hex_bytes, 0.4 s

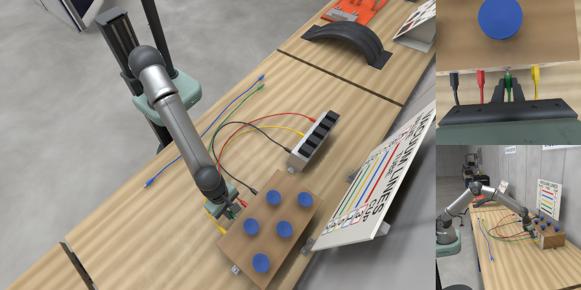R 1 760 165, 28 93 -25, -66 0 -75, 16. Base. Camera 822, -5 86 51, 100 6 0

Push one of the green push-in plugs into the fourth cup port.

8787F98318067F0801FFF800800800
